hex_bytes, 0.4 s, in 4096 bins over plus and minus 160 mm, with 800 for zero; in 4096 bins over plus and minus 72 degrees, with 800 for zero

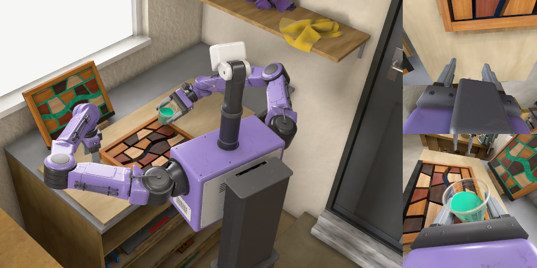R -88 1334 1656, -78 38 -49, -62 -39 69, 68. L -351 1357 1408, 0 100 0, 56 0 -83, 63. Base. Camera 1457, 3 65 76, 100 -5 0

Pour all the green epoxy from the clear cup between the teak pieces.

7EC8128597848066D64BC800800800800800800557800800800
